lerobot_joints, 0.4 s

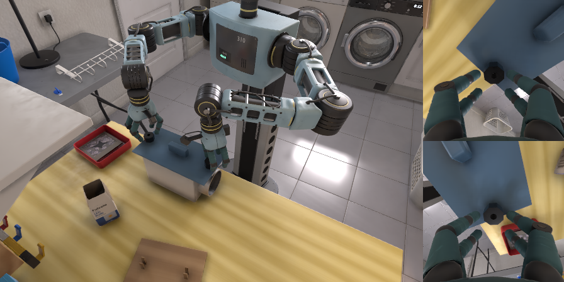R joints 91 9 -86 67 -93 98 -114, 531 -26 159, -1 -8 -100, 99 -15 0, 42, tips 18 -29 131, 19 29 132, -19 29 131, -19 -29 131. L joints 85 53 -80 105 90 -101 114, 455 231 159, -7 4 -100, -46 -89 0, 42, tips 19 29 131, 19 -29 131, -19 -28 131, -19 28 131. Torso joints 764. Base. Camera 842 609 756, -50 -51 -69, -71 71 -1
{"right_j1.pos": 90.7, "right_j2.pos": 9.1, "right_j3.pos": -86.4, "right_j4.pos": 67.1, "right_j5.pos": -92.9, "right_j6.pos": 97.9, "right_j7.pos": -113.5, "right_grip.pos": 38, "right_thumb_x.pos": 18.5, "right_thumb_y.pos": -29.2, "right_thumb_z.pos": 131.1, "right_index_x.pos": 18.6, "right_index_y.pos": 29.2, "right_index_z.pos": 131.5, "right_middle_x.pos": -18.6, "right_middle_y.pos": 28.6, "right_middle_z.pos": 130.7, "right_ring_x.pos": -18.6, "right_ring_y.pos": -28.7, "right_ring_z.pos": 130.9, "left_j1.pos": 84.8, "left_j2.pos": 53.4, "left_j3.pos": -79.6, "left_j4.pos": 105.1, "left_j5.pos": 90.3, "left_j6.pos": -101.1, "left_j7.pos": 114.0, "left_grip.pos": 37, "left_thumb_x.pos": 18.8, "left_thumb_y.pos": 28.9, "left_thumb_z.pos": 131.4, "left_index_x.pos": 18.6, "left_index_y.pos": -29.0, "left_index_z.pos": 131.1, "left_middle_x.pos": -18.6, "left_middle_y.pos": -28.2, "left_middle_z.pos": 131.1, "left_ring_x.pos": -18.6, "left_ring_y.pos": 28.4, "left_ring_z.pos": 131.1, "t1.pos": 764.1, "forward.pos": 0.0, "left.pos": 0.0, "turn_left.pos": 0.0}

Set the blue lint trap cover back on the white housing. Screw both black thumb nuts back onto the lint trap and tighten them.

{"right_j1.pos": 90.6, "right_j2.pos": 9.1, "right_j3.pos": -87.9, "right_j4.pos": 67.0, "right_j5.pos": -94.8, "right_j6.pos": 94.4, "right_j7.pos": -154.6, "right_grip.pos": 38, "right_thumb_x.pos": 18.5, "right_thumb_y.pos": -29.1, "right_thumb_z.pos": 131.1, "right_index_x.pos": 18.6, "right_index_y.pos": 30.0, "right_index_z.pos": 131.6, "right_middle_x.pos": -18.6, "right_middle_y.pos": 28.2, "right_middle_z.pos": 130.9, "right_ring_x.pos": -18.6, "right_ring_y.pos": -29.1, "right_ring_z.pos": 130.6, "left_j1.pos": 84.0, "left_j2.pos": 53.6, "left_j3.pos": -80.1, "left_j4.pos": 105.2, "left_j5.pos": 92.0, "left_j6.pos": -97.8, "left_j7.pos": 155.0, "left_grip.pos": 37, "left_thumb_x.pos": 18.8, "left_thumb_y.pos": 28.7, "left_thumb_z.pos": 131.4, "left_index_x.pos": 18.6, "left_index_y.pos": -28.8, "left_index_z.pos": 131.1, "left_middle_x.pos": -18.6, "left_middle_y.pos": -27.6, "left_middle_z.pos": 130.4, "left_ring_x.pos": -18.6, "left_ring_y.pos": 28.3, "left_ring_z.pos": 131.2, "t1.pos": 765.1, "forward.pos": 0.1, "left.pos": 0.1, "turn_left.pos": 0.0}
